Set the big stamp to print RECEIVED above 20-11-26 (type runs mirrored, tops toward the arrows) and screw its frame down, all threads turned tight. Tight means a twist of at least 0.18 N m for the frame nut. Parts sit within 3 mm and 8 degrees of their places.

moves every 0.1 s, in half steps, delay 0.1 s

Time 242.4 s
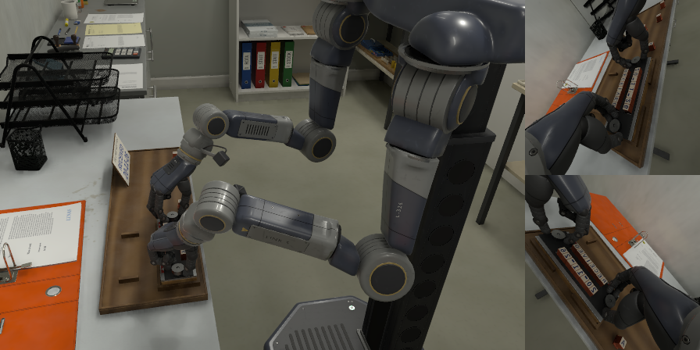C532 R453664468500600500416500445027t514525624i524568625m506568625r490541566l479539560e538639517 L463664424500600500584500446027t515474624i523432625m506432625r490460566l478461560e556636398

R502500502t501501501 L504498499
R502496502t501504500i500496500m500496500 L504494499t500496500i500503500m500504500
Rt500505500i500495500m500495500 Lt500495500i500504500m500505500
Rt500506500m500495500 L502496502t500495500m500505500
Ri500495500m500495500 Lt500496500m500500499
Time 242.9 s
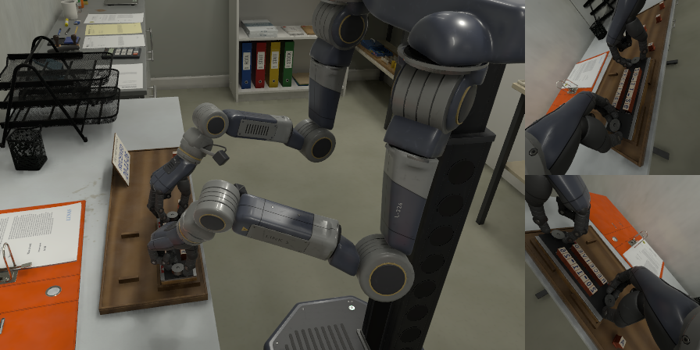C532 R453664468500600500416500445022t515528624i524565625m506565625r490541566l479539560e538639517 L463664424500600500584500446023t515472624i524434625m506434626r490460566l478461560e556636398

Rt501506498i499497499m500497498r500500499 Lt500496500i500499500
Rt502518494i498492497m500492496r500500497l500500498 Lt501490497i499505499m500508497r500500499l501500499
Rt503529488i497486495m499487493l500500497 Lt502479492i499511497m500514495r500500497l501500497
Rt504530487i498485494m499485493r500500497l501500497 Lt502479492i499512496m500514495
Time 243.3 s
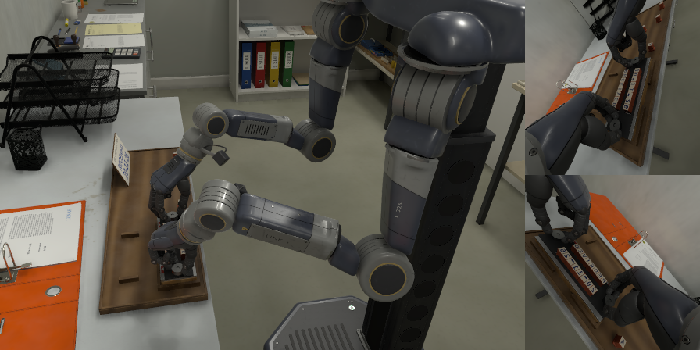C532 R453664468500600500416500446017t515531624i524563625m506563625r490541565l479539559e538639517 L463664424500600500584500446019t515468624i523436625m506434625r490460566l479461559e556636398

R502498500500504500500t504530487i498484494m499485493r500500497l501501497 L502498500500506500500m500514495r500500497
R500496500500530500500r500500497 L502498502500532500500i498510497m499514495r500500497l501499497e480486469
R500496500500558500500i497485495r500500497l500500498 L502500500500556500500
R500498500500558502500r500500497l500500498 L502500500500558500500i498508498r500500497
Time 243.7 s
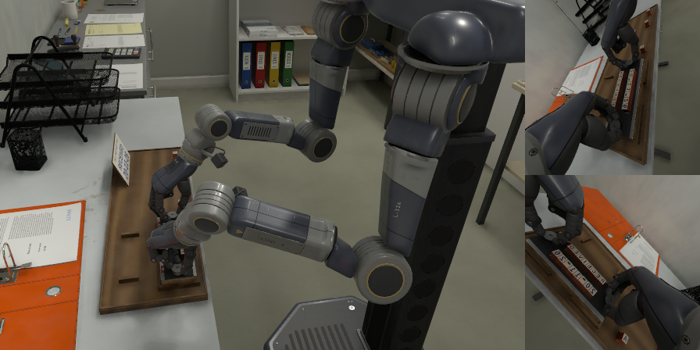C532 R453664468501600500409501459015t514532624i525562625m505563625r490541561l479540555e539639517 L463663424500600500574500433015t516467624i524438625m506436625r490460562l479461556e555635395

R500496500500546502500 L502500500500546500500t500477491i498511496m500514494r500499497l500500498
R500496500500532500500r500501497l500501498 L504504499500530500500t500482493i499509497m500511495l500500498
R500498500500520500500 L504506501500518500500r500499498
R500496502 Lt500481492i499508498m500512495r500499498l500499499
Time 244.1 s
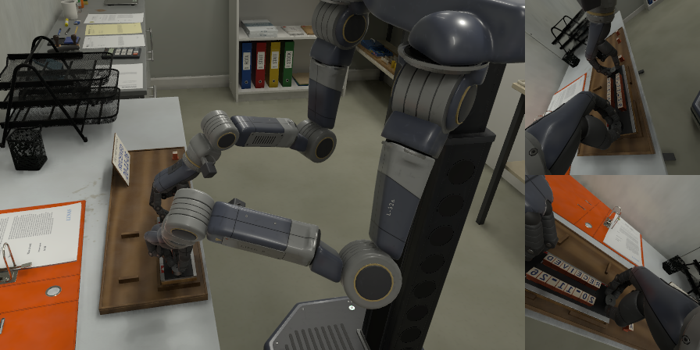C532 R453664468500600500401500487015t512532624i525561625m505563625r490541559l479540553e538639516 L463663424499600500552500415009t518463623i523441624m506438625r490460559l479460553e547630388

Rt509530487m500484493r499501498l500501499 L504506501500504498500t500480491i499508497m500512494
Lt500479490i498509497m500513494r500499499l500499499
Lt501478490r500499499l500499499
R500498502500504500500
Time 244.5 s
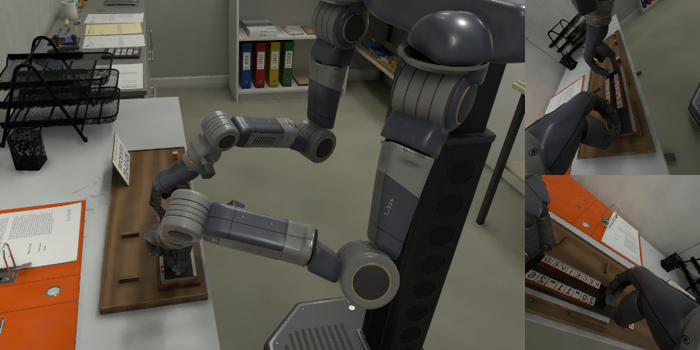C532 R453664468500600500400500491015t513532624i525561625m506563625r490542556l478541552e538639516 L463663424500600500549500413009t518463623i523441624m505438625r490459557l478459552e546630388

R500498500500518500500 Lt500485494i499505498m500509496r500500501l500500501
R502498500500530500500 Lt498501499i500496500m501500498r500503503l501503503
R502498502500524500500 Lt497512501i501491501m501493500r500501506l500502504
Rt510530487r500501499l500501499 Lt497514502i501489502m501492501r500501505l500502506
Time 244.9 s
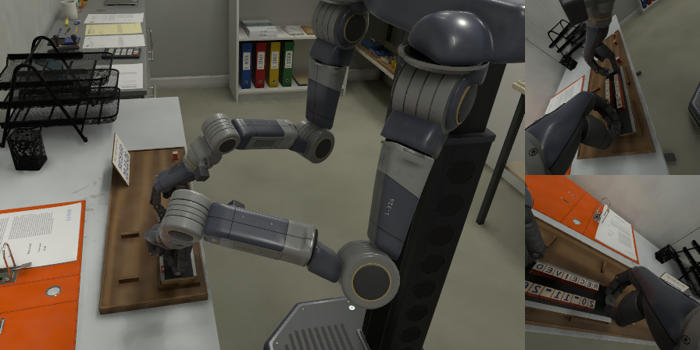C532 R453664468500600500400500505015t512532624i525561625m506563625r490542556l478541552e537639515 L463663424500600500548500413009t517463622i523440623m506437624r490460559l479460553e546630388

R500498502500502500500 Lt497516502i501489502m501493501r500500504l500500505
Li500496501m500497501
Lt500502500m500500499r500500502
Lt501498500i500501500m500501500r500500502
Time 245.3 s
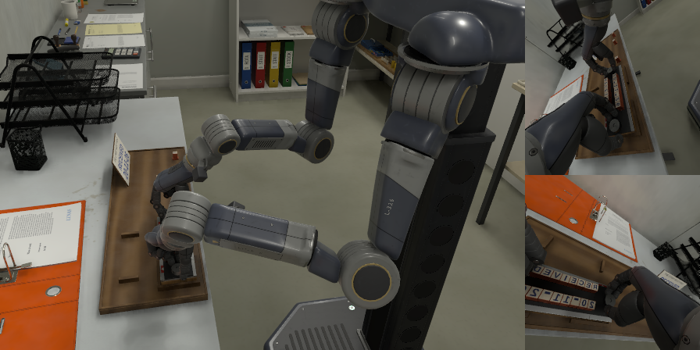C532 R453664468500600500400500506015t513532624i525561625m506563625r490543555l478542551e536639515 L463664424500600500548500413034t514478624i524429626m506430626r490460564l478461559e547630388

L500498502
hold
Rt511530487i496485494 L500500502i500501500
hold
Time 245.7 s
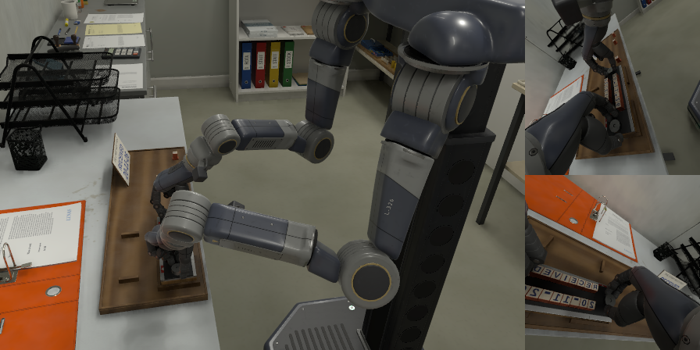C532 R453664468500600500400500506015t513532624i525561625m506563625r490543555l478542551e536639515 L463664424500600500549500413031t515476624i524430626m507431625r490460566l478461559e546630388

hold
R502498500500514500500
R502498500500526500500
R502498500500520500500
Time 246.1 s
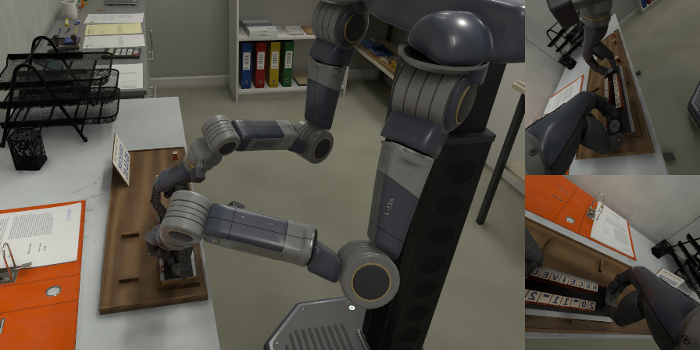C532 R453664468500600500401500513016t514532624i525562625m506563625r490543555l478542551e536639514 L463664424500600500549500413030t515476624i524431626m507431625r490460566l478461559e546630388

hold
hold
R502498502500514500500 Lm499499500
R500498500500526500500t511531486i496484494
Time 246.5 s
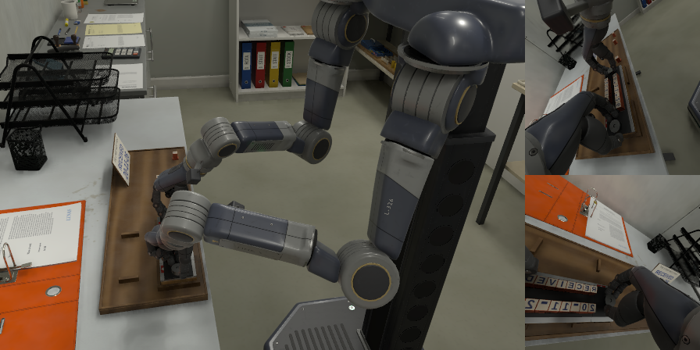C532 R453664468500600500402500520016t514532624i525562625m506563625r490543555l478542551e535638513 L463664424500600500549500413030t515476624i524431626m507431625r490460566l478461559e546630388

R500498500500520500500
hold
hold
Rt513531486
R502498500500506500500 Lm501500500
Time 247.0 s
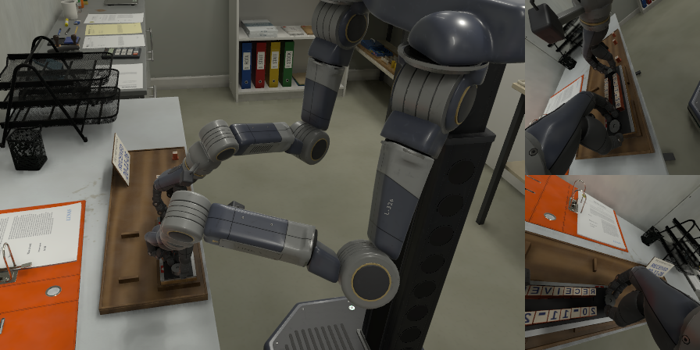C532 R453664468500600500405500530016t513531624i524562625m506563625r490543555l478542551e533638512 L463664424500600500549500413030t515476624i524431626m506431625r490460566l478461559e546630388

R502498500500514500500
R500498500500516500500
R502498500500510500500
Lm500499500
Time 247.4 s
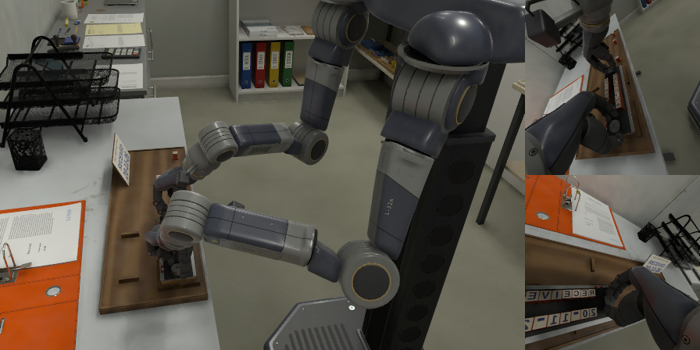C532 R453664468500600500407500537016t513531624i524562625m506562625r490543555l478542551e532637510 L463664424500600500549500413030t515476624i524431626m506431625r490460566l478461559e546630388

hold
hold
R500498498500512500500
R500498498500520500500t514531486m499485493 Lm500499501
R502498500500514500500
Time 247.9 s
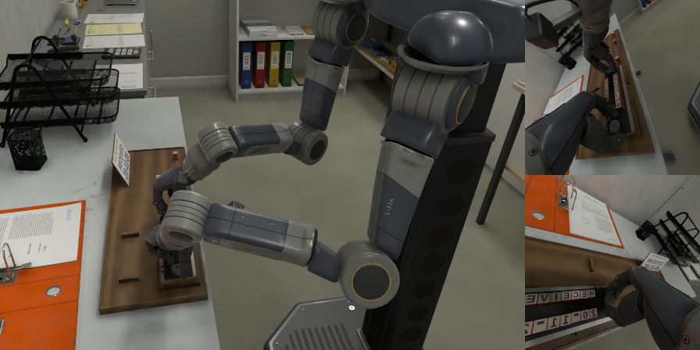C532 R453664468500600500409500541016t513531624i524562625m506562625r490543555l478542551e531637510 L463664424500600500549500413030t515476624i524431626m506431625r490460566l478461559e546630388

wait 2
Rt512524490i498487495m499489495
Rt504508498i499496499m500496499
Rt500499500i500501500m500501500
Rt500498500i500502500m500502500
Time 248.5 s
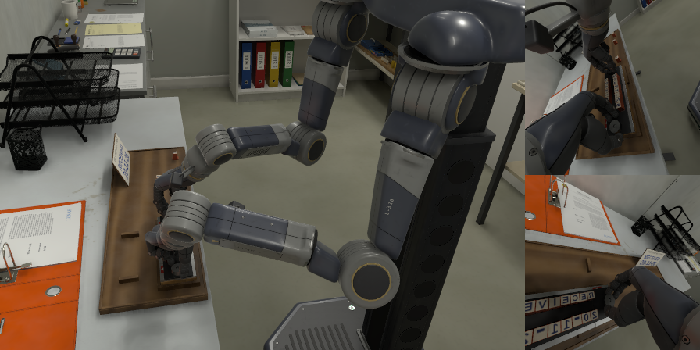C532 R453664468500600500411500546017t513531624i524563625m506563625r490543555l478542551e531637509 L463664424500600500549500413031t515476624i524431626m506430626r490460566l478461559e546630388

Rt501497500i500503500m500503500
Rt501496500i500504500m500504500
Rt502495500i500504500m500505500r500499504l501498503
Rt502497500i500502500m500503500l501497505 Lm500500499
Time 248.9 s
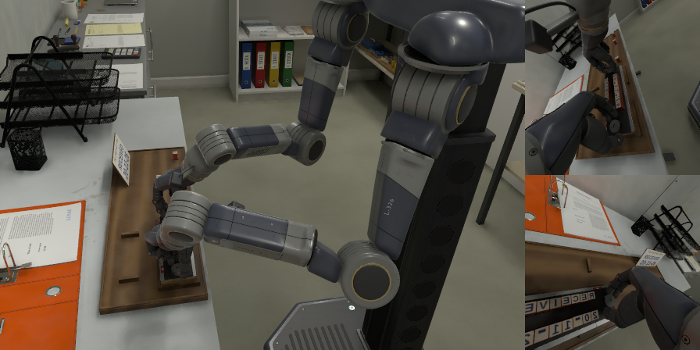C532 R453664468500600500411500546024t513527624i524566625m506566625r490543555l478542551e530637508 L463664424500600500549500413031t515476624i524431626m506430626r490460566l478461559e547630388

Rt502499500m500501500r500498507l501498506 L502498502500504500500i500501499m500501499
Rm500499500r500499503 L502492502500526500500t500496499i500503499m500503499
Rr500500502l500500504 L500488502500550500500t501491498i499505499m500505499r500499498l501500498
Rr500500502l500500502 L500492500500560500500t501485497i499507499m500507498r500500497
